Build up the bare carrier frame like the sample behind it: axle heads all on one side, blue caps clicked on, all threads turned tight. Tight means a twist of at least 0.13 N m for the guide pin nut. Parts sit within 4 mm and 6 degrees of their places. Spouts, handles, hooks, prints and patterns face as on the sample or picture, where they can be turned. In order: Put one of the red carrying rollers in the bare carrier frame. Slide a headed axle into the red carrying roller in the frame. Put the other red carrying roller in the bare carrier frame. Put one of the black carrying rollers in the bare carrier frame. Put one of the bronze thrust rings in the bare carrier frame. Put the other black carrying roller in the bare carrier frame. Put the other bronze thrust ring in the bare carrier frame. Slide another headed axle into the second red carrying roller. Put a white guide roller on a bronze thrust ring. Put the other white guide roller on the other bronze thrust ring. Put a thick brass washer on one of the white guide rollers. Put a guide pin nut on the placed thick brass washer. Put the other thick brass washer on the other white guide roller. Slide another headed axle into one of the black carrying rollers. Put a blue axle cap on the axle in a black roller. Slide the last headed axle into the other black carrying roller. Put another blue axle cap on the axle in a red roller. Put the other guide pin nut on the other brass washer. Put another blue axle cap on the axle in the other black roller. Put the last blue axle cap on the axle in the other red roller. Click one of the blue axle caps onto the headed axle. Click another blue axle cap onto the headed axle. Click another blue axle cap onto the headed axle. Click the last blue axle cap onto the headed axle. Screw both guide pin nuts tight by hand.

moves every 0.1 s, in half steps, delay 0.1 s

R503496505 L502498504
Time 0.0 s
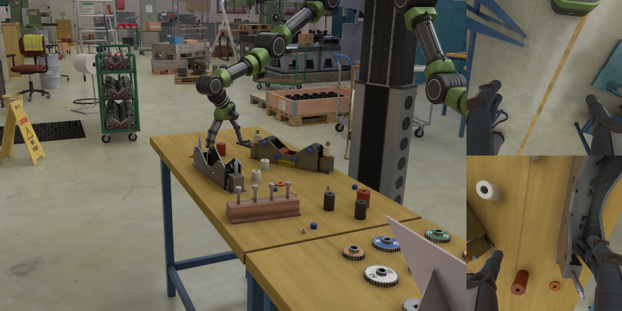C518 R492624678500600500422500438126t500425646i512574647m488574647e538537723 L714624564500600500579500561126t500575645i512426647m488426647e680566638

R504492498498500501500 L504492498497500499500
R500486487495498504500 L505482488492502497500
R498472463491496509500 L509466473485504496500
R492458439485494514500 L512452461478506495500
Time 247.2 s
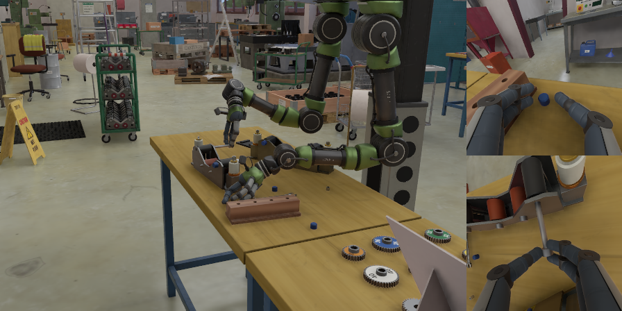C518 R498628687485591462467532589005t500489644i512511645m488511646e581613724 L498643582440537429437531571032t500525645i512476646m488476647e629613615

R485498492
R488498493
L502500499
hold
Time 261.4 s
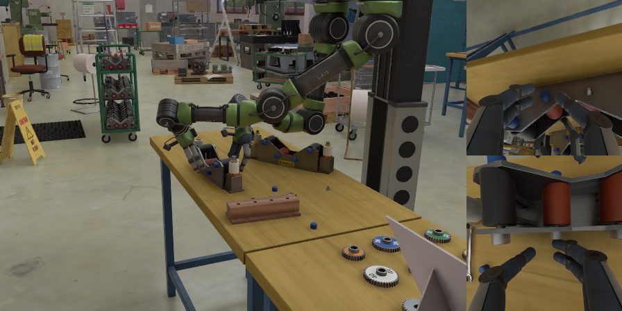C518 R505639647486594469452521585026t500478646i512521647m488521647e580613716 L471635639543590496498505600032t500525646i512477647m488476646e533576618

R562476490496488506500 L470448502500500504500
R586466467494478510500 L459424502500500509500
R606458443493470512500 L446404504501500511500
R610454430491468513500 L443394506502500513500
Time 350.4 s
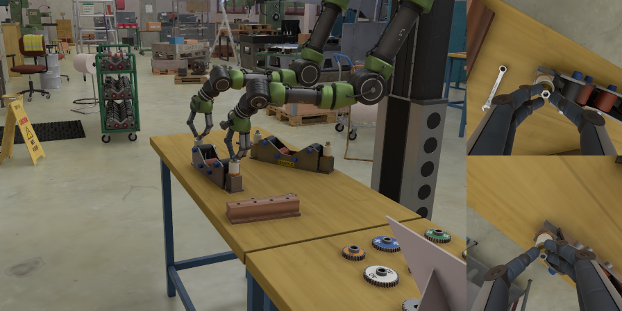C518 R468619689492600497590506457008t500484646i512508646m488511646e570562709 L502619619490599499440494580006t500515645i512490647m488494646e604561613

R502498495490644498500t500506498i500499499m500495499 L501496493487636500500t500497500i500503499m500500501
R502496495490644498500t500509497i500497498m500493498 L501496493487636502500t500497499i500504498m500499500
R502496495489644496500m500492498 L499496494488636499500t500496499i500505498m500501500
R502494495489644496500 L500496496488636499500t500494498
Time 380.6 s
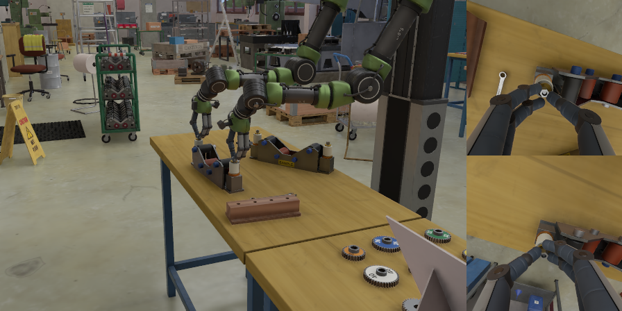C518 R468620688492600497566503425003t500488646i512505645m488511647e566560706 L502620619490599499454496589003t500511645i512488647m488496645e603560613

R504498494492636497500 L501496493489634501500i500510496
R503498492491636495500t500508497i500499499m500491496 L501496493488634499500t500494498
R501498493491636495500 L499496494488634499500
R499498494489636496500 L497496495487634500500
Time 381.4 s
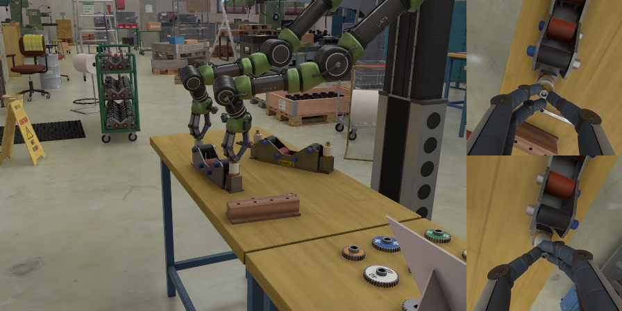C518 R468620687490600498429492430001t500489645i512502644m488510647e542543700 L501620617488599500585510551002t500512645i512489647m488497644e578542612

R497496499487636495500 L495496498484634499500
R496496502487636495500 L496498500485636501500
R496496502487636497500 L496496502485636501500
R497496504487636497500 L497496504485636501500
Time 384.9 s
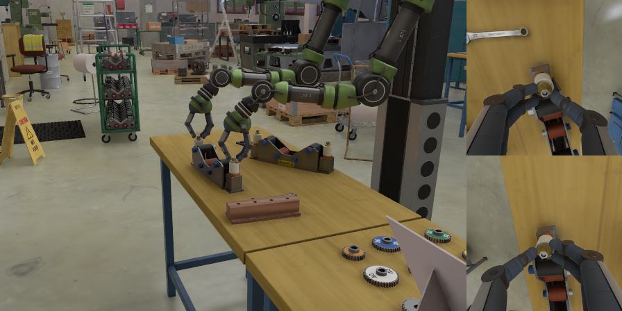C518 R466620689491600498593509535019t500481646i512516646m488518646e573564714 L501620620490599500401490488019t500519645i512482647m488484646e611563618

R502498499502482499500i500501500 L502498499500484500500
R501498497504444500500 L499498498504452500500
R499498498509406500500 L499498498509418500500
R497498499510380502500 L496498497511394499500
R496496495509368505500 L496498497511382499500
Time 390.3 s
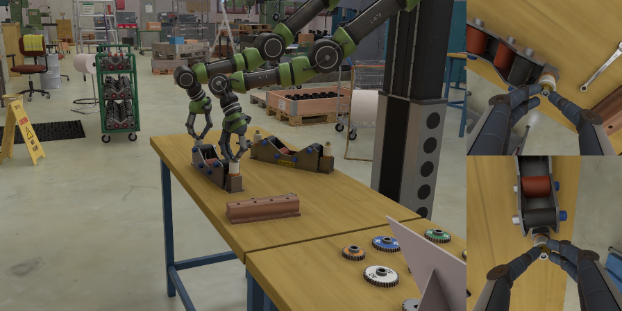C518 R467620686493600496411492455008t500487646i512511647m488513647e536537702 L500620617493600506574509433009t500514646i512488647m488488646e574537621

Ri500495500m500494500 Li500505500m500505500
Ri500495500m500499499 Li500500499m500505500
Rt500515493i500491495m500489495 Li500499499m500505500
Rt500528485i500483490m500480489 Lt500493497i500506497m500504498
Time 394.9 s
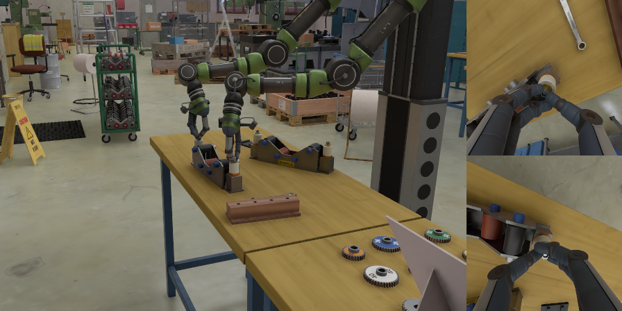C518 R466620686492599507426489566000t500490644i512494640m488510647e541543709 L499620618503599511472512405000t500510643i512491646m488506640e589551622

Rt500529482m500468481
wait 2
R500496500501516502500 L505498502500512500500
R500496500501532502500 L505498502500522500500
R499496503501544502500 L505498502501532502500
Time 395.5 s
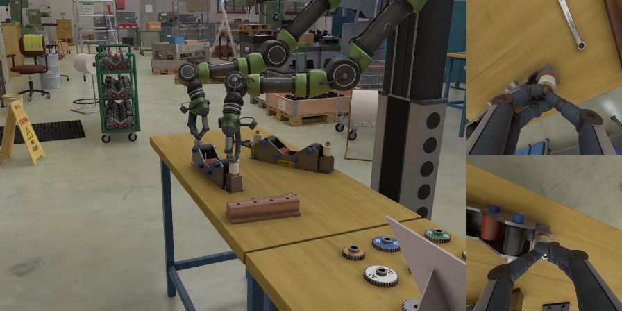C518 R466620686492599508429489569000t500490644i512494640m488510647e541544709 L499620618504599511470511405000t500510643i512491646m488507640e589551622

R499496503501550502500 L505498502501536502500
R499496503501552502500 L505500502501536502500
R499496503501550502500 L505500502500534500500
R501496502499536503500 L505500502500524500500
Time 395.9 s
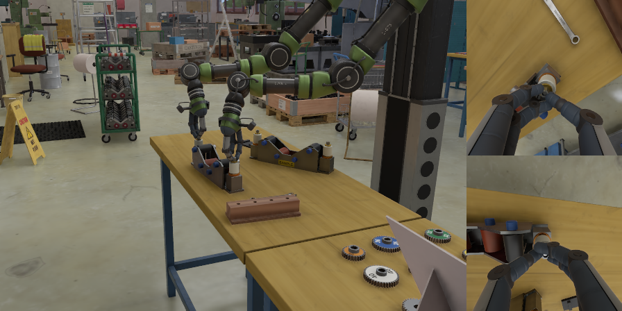C518 R465620686495599510450489586000t500490644i512494640m488510647e544546710 L500620619505599510452511413000t500510643i512491646m488507640e591553621

R501496502
Lt500475487i500534477
hold
hold
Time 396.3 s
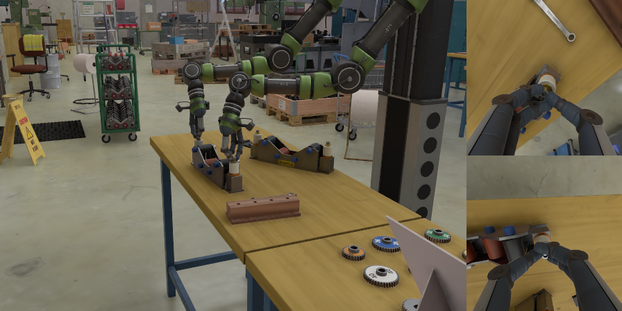C518 R465620687496599510460489591000t500490644i512494640m488510647e546548711 L500620619506599509445511417000t500511643i512491646m488507640e592554621

L505500502500502500500
hold
hold
Rt500529483m500468480
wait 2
R501496502500514500500 L505500502502512499500
R499496503500530500500 L504500503502524499500
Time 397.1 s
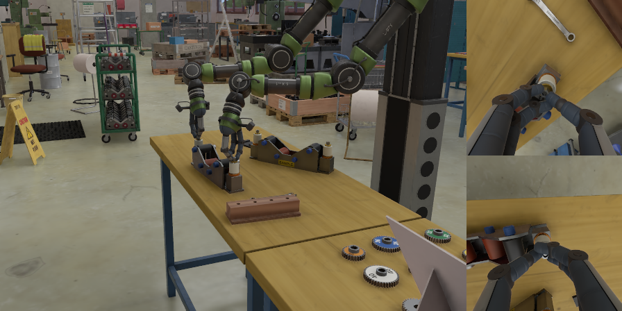C518 R465620687496599510461489591000t500490644i512494640m488510647e546548711 L500620619506599509445510417000t500511643i512491646m488507640e592554621

R499496503500542500500 L506500504502532499500
R500496504501546502500 L506500504501534502500
R500496504501546502500 L505500502501526502500
R500496504501544502500
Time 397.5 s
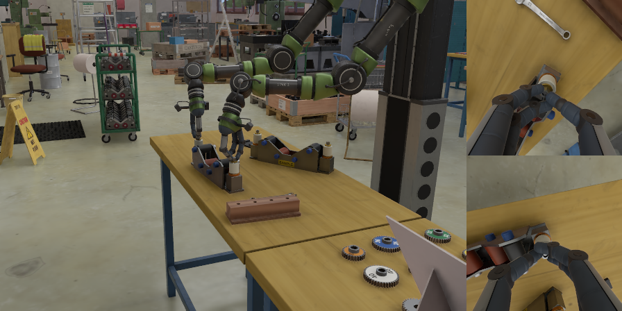C518 R465620687498599510478490597000t500490644i512494640m488510647e548550711 L500620619508599508434511426000t500511644i512491646m488507640e594555621

R500496504503532501500
L504500503t500475487i500535476
hold
R499496503501502502500
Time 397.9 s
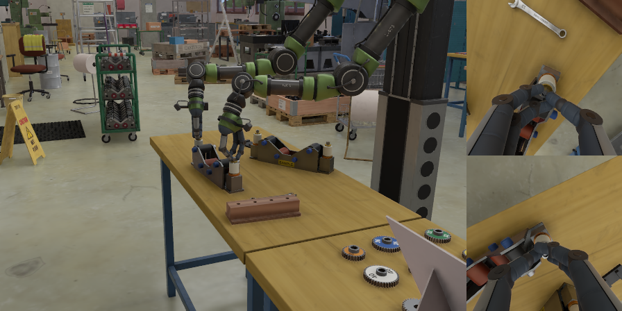C518 R465620687500599511497489599000t500490645i512494640m488510647e550551712 L500620619507599507429510430000t500511644i512491646m488507640e595555621

Rm500467479
hold
hold
Rt500516493i500495497m500482491 L504500503502500499500t500487495i500519490m500505497
Rt500501500i500499500m500499500 Lt500500499i500501500m500501500
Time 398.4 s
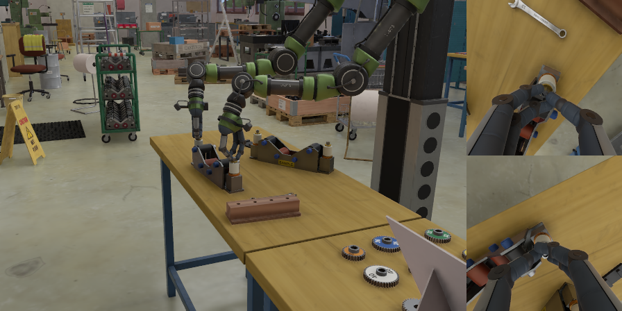C518 R465620687500599510498490599000t500490645i512494640m488510647e550551712 L500620619507599507429510430000t500511644i512491646m488507640e595555621

Rt500499500i500502500m500501500 Lt500501500i500499500m500499500
Rt500497500i500503500m500503500 Lt500502500i500498500m500497500
R503498501t500497500i500504500m500504500 Lt500502500i500496500m500496500
Rt500492500i500514503m500508500 Lt500507501i500492500m500486503
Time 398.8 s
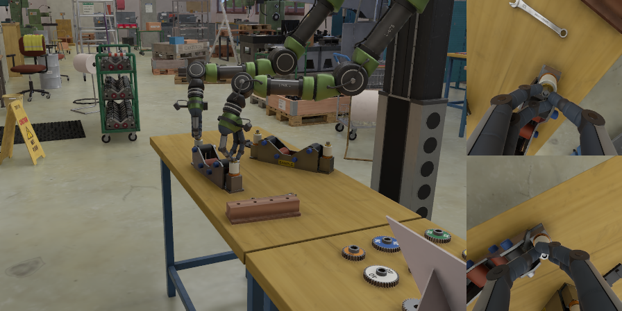C518 R465620687500599511498489599001t500487645i512496640m488513647e550551712 L500620619508599508429511430000t500515644i512489647m488505640e594555621

Rt500494500i500517505m500506500 Lt500509501m500482505
Ri500517505 Lt500509501m500482505
Ri500512503 Lt500503501m500487504
Ri500507502 Lt500498500m500492502
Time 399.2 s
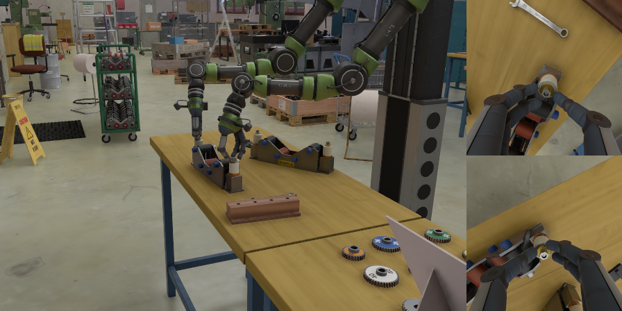C518 R465620688500599511498489599018t500481645i512513645m488519647e550551712 L500620620508599508429511430022t500523645i512482647m488488645e594555621

Ri500504501 Li500499500
Ri500503501
hold
Lm500499500
R504498498500494500500
R504498498500484500500
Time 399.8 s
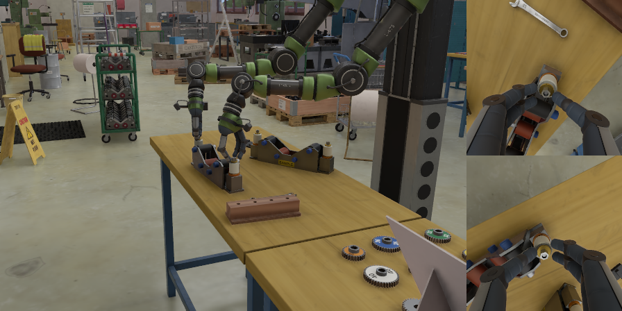C518 R465620687500599511498489599021t500480645i512519646m488519647e550551712 L500620619508599508429511430022t500521645i512481647m488482646e594555621

R503498496500474500500
R503498496500468500500
R503496496500470500500
hold
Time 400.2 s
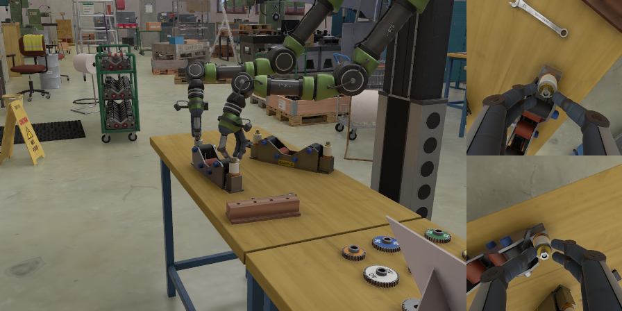C518 R465620687498599511487489598022t500480645i512519646m488519647e548550712 L500620619508599508429511430023t500521645i512481647m488481646e594555621

hold
hold
hold
hold
hold
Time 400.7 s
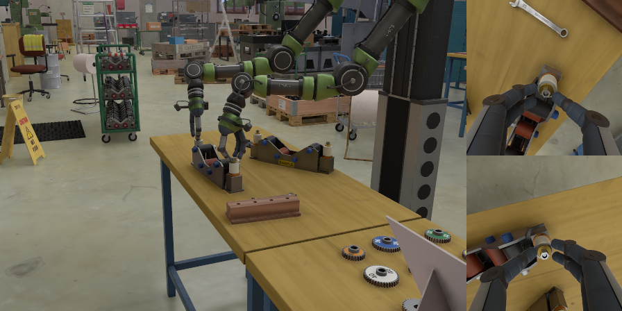C518 R465620687498599511478489597022t500480645i512519646m488519647e547549711 L500620619508599508429511430023t500521645i512481647m488481646e594555621

hold
hold
hold
R502498499
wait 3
R501498502498498501500 L504498498498484501500
R502496504496496500500 L504498498496468502500
R503496505 L501496497496456502500
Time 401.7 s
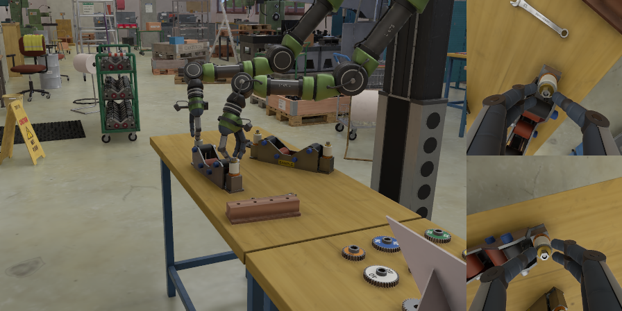C518 R464620687498599510478489597022t500480645i512519646m488519647e547549711 L500620619507599508432511428023t500521645i512481647m488481646e594555621

L501496497496454502500
L501498497496466502500
hold
hold
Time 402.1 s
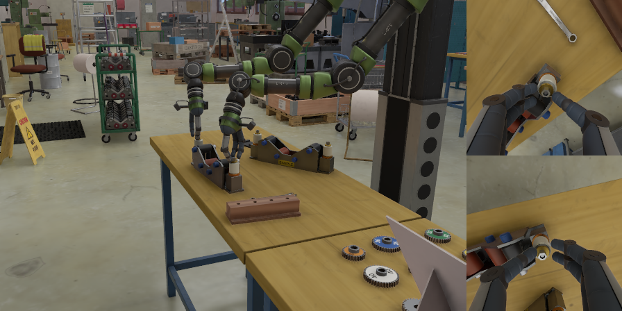C518 R464620688498600509477491597022t500480645i512519646m488519647e547549712 L500620619504600507450509414023t500521645i512481647m488481646e592554622

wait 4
R504498498
R505498497
hold
hold
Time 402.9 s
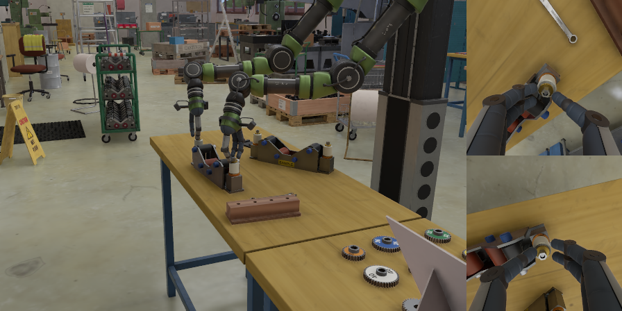C518 R464620688498600509477491597022t500480645i512519646m488519647e547549712 L500620619504600507451508413023t500521645i512481647m488481646e592554622

hold
Rt500504500i500496500m500494499 Lt500497500i500504500m500503500
Lt500496500i500505500m500504500
Rt500504500i500495500m500494499 Lt500496500i500505500m500504500
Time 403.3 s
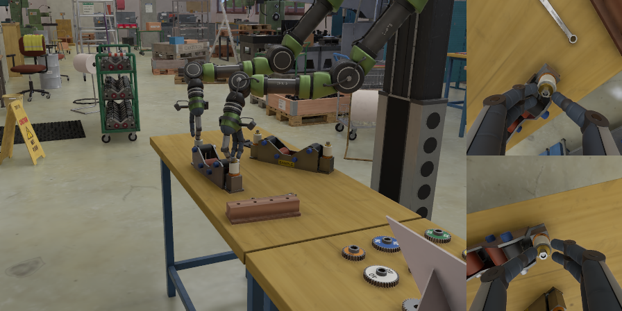C518 R465620688498600509477491597018t500482645i512517646m488517647e547549712 L500620619504600507451508413020t500519645i512482647m488482646e592554622

Rt500504500i500495500m500495500 Lt500496500i500505500m500504500
Rt500504500i500495500m500495500 Lt500496500i500505500m500504500
Rt500505500i500495500m500496500 Lt500496500i500505500m500504500
Rt500499500i500495500m500495500 Lt500496500i500505500m500504500
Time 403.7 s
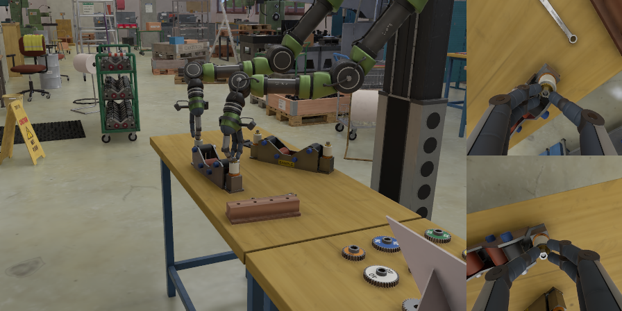C518 R465620687498600509477491597008t500486646i512512647m488511647e547549712 L500620619504600507451508413010t500515645i512488647m488487646e592554622

Ri500495500m500499500 Lt500501500i500506500m500504500
Ri500495500 Li500501499m500504500
Rt500507498i500496499m500495498 Li500500499m500505500
Rt500519492i500489494m500485494 Lm500505500
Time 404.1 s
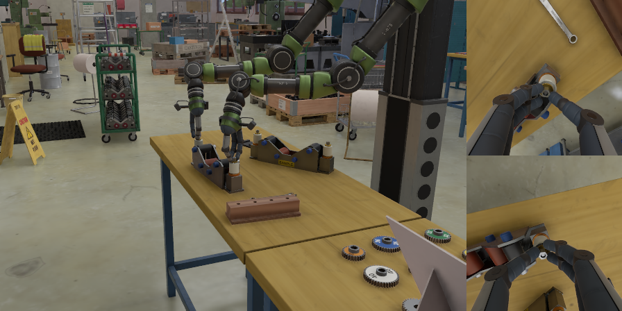C518 R465620688498600509477491597007t500484646i512506647m488510647e547549712 L500620619504600507451508413008t500515646i512490647m488491646e592554622

Rt500526486i500483490m500479490 Lt500494498i500506498m500503499
Rt500525486i500485491m500478489 Lt500481491i500517493m500512493
Rt500526484i500489493m500475486 Lt500471483i500526487m500520488
Rt500528483i500489493m500472484
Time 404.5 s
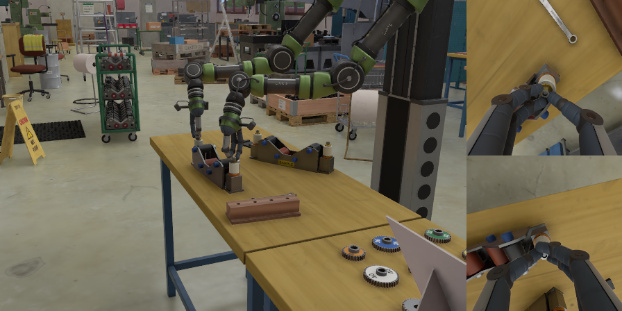C518 R465620687498600509477491597000t500490644i512496641m488510647e547549712 L500620619504600507451508413001t500513645i512489647m488500643e592554622

Rt500529482i500488493m500471483 Lt500472483i500528486
Rm500470483 Li500527485
Lt500473484i500528485m500510494
Lt500473483i500529484
Lt500472482m500511493
hold
R503496501 L505498502503500501500
R504498498503500501500 L504498498504500498500
R504498498505508502500 L504500498505506497500
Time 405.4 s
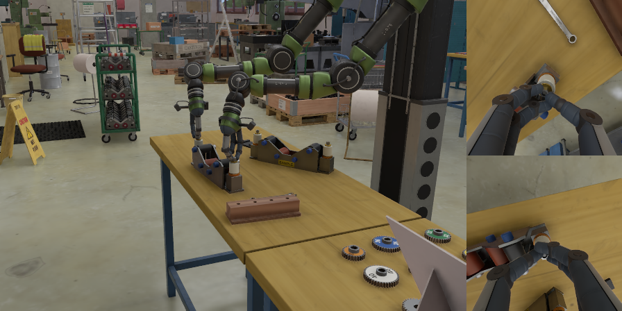C518 R465620687498600509476491597000t500490643i512494640m488510647e547549712 L499620619505600507451509413000t500510643i512490647m488506640e592554622

R504498498505520502500 L502500499504518498500
R503498501503530501500t500524487i500492496m500473485 L504500500502530499500
R503498501500536500500t500518491i500497498m500477488 L505498502501538502500
R503498501498532501500i500496497m500476487 L505498502501534502500t500473483i500530483
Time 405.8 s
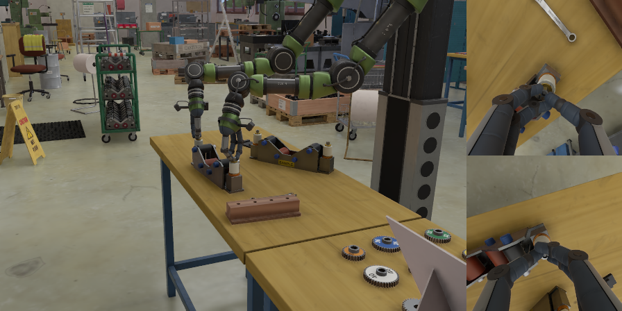C518 R465620687498599512485488598000t500491643i512495640m488510647e548550711 L499620619507599509445512417000t500510643i512490647m488506640e592553621

R503498501498522501500t500522488i500493495m500473485
Rt500525486i500490494m500470483 L504500500
Rt500528483i500488493m500468481
hold
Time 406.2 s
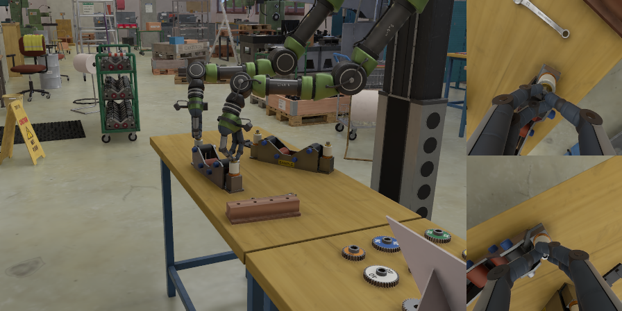C518 R465620687500599511498489599000t500490643i512495640m488510647e550551712 L499620619507599509434511426000t500510643i512490647m488506640e594555621

hold
Ri500489493
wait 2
R503498501500512500500 L504500500498516501500
R503498501500522500500t500527484m500467480 L504500500498528501500
R504498503500530500500 L504500500498528501500
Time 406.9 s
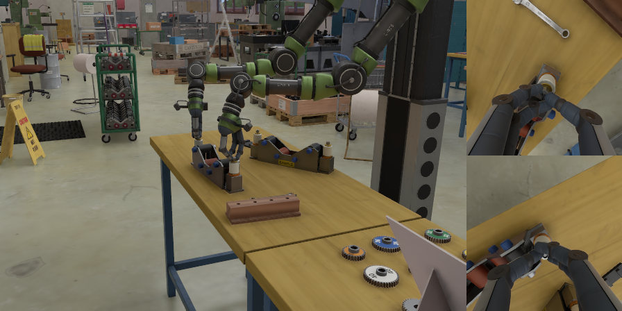C518 R465620687500599511500489599000t500491643i512494640m488510647e550552712 L499620619508599509433512427000t500510643i512490647m488506640e594555621

R504498503500530500500
R503498501500522500500
Lt500473484i500531482
R504498500501506502500
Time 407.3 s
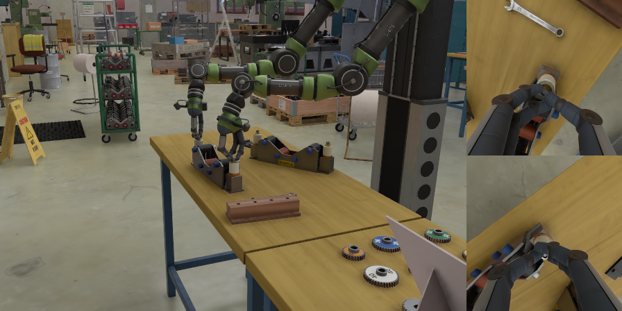C518 R465620687502599511515489598000t500491643i512494640m488510647e552553712 L500620619509599507425511435000t500510643i512490647m488506640e595555620

hold
hold
hold
hold
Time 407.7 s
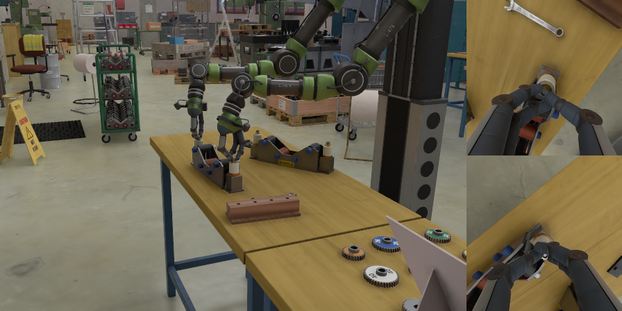C518 R465620687502599511517488598000t500491643i512494640m488510647e552553712 L500620619509599507425511435000t500510643i512490647m488506640e595555620

R504498500500514500500 Lt500486493i500517492m500505497
R504498503500524500500 Lt500499500i500501500m500501500
R504498503500524500500t500526485m500466479 Lt500501500i500499500m500499500
Lt500502500i500498500m500497500
R504498500 Lt500503500i500497500m500496500
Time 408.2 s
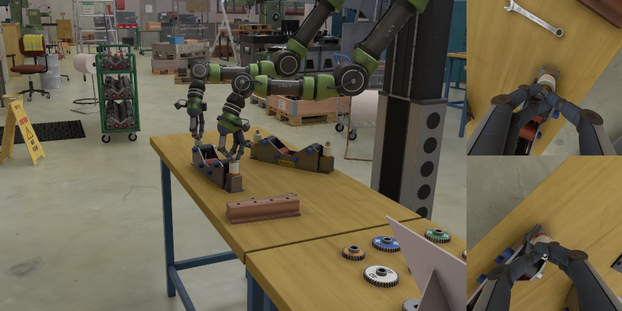C518 R465620688503599511526488596000t500491643i512494640m488510647e553554712 L500620619509599507424511435000t500512643i512488648m488505641e595555620

L504498500t500506500i500492499m500487502
Lt500506501i500493499m500483504
Li500495499m500483505
Lt500503502i500499500m500488504
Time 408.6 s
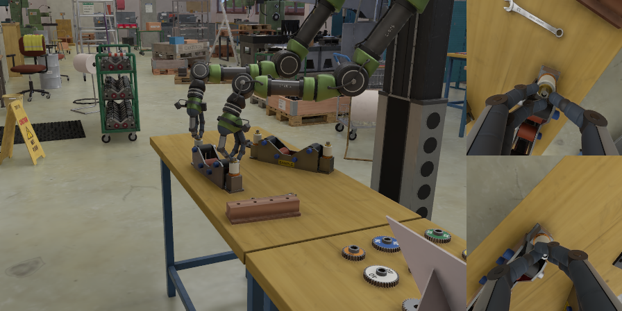C518 R465620688503599511528488595000t500491643i512494640m488510647e554554712 L500620619508599507424511436012t500517644i512482647m488495642e595556620

Lm500492503
hold
hold
Rt500520490i500492495m500473485
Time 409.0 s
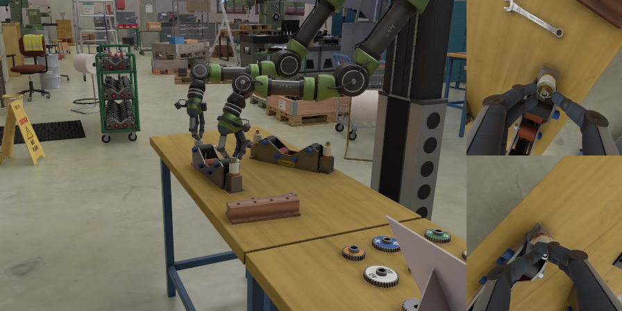C518 R465620688503599511528488595000t500491643i512494640m488510647e554554712 L500620619508599507424511436022t500520646i512481647m488482646e595556620

Rt500507497i500497498m500490496 Lm500499500
Rt500499500i500501500m500501500
Rt500498500i500502500m500502500
Rt500498500i500503500m500503500
Rt500497499i500504500m500504499
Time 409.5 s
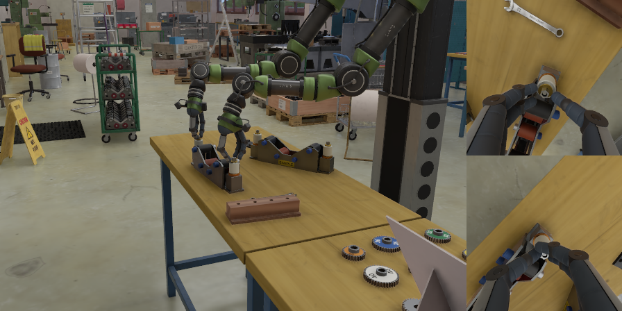C518 R465620688503599511528488595000t500488644i512496640m488512647e554554712 L500620619508599507424511436022t500520646i512481647m488481646e595556620

Rt500491501i500517504m500507500
Rt500490501i500519505m500506500
Rt500495502i500517505m500504500
Rt500500501i500510503
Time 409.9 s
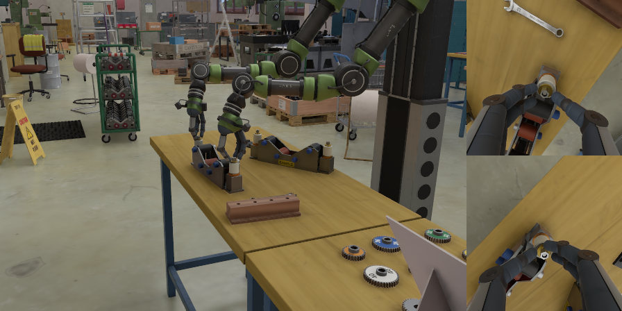C518 R465620688503599511528488595018t500479645i512511644m488519647e554554712 L500620619508599507424511436022t500520646i512481647m488481646e595556620

hold
Rt500501500i500503501
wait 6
R502488499t500492500i500509500m500508500 L502488499t500508500i500492500m500492500
R503476501t500483500i500517500m500516500 L502476499t500517500i500483500m500483500
